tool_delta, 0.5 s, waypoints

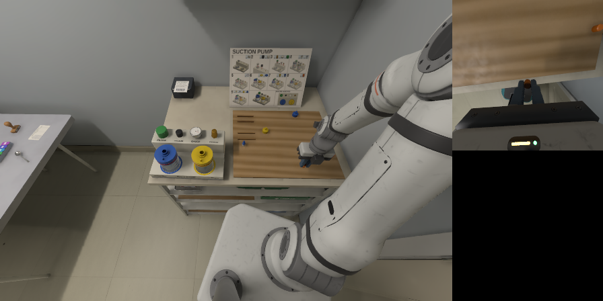R 323 619 329, 0 100 -1, 100 0 -6, 14. Base. Head 20 57. Camera 717, 0 84 54, 100 0 0

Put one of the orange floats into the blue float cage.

R500314451500500500487 B500500500
